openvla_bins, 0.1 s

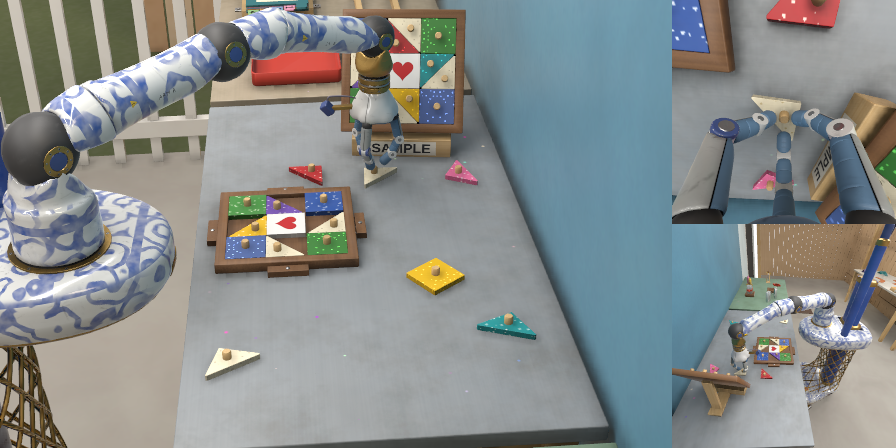R 74 -128 1986, 2 85 53, 37 -50 78, 21, tips 0 -19 147, 16 9 147, -16 9 147. Base. Camera 991, -2 -85 -53

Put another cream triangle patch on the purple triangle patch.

128 131 130 128 128 128 20 128 129 128 127 127 128 129 128 128 128 128 128
